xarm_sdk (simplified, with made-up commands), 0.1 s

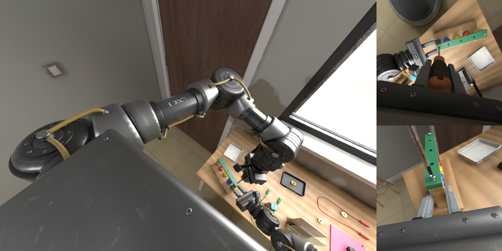R 413 -73 73, 43 77 -47, 87 -49 0, 24. L 413 -69 271, 0 0 -100, 86 51 0, 32. Base. Camera 111 44 872, 50 36 -78, 59 -81 0
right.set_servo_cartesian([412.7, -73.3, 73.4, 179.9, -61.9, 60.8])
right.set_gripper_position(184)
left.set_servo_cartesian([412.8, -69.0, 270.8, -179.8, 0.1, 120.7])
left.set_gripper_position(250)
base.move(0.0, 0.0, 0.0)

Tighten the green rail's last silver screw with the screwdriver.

right.set_servo_cartesian([412.7, -73.1, 73.5, 179.9, -61.9, 60.8])
right.set_gripper_position(138)
left.set_servo_cartesian([413.0, -69.3, 265.9, -179.8, 0.1, 115.4])
left.set_gripper_position(0)
